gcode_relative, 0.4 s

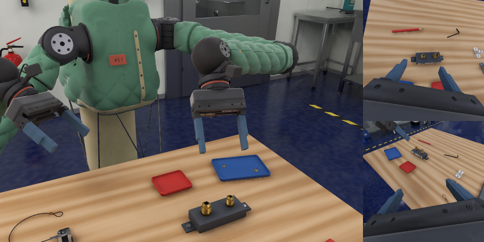R 675 -399 128, 71 44 -55, 63 -75 21, 110. L 886 -140 124, 60 -29 -74, -43 -90 0, 80. Camera 1303 -539 461, -74 52 -44, 57 82 1

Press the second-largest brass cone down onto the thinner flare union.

T1 G91 G1 X-0.1 Y-0.2 Z0.0
T2 G91 G1 X19.4 Y-9.1 Z-18.6 A-0.3 B-0.4 C0.0 S55.0
